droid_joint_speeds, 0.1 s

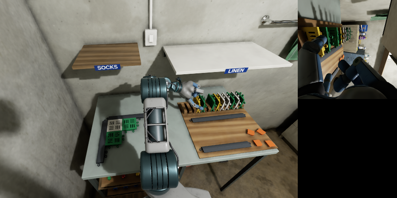R joints -35 40 50 80 75 14 86, 602 -260 1006, -4 -94 -34, -72 -21 66, 51, tips 0 -87 158, -23 0 96, 0 -16 125, -87 0 158. Torso joints 563. Base. Camera 23 151 1541, 73 -11 -67, -15 -99 0

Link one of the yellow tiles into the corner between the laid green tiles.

[0.39, -0.51, 0.37, -0.72, 0.19, 0.15, -0.34, 0.70, 0.000, 0.000, 0.000, 0.000, 0.000, 0.000, 0.000, 0.000, 0.000, 0.000, 0.000, 0.000, 0.000, 0.000, 0.000, 0.00]
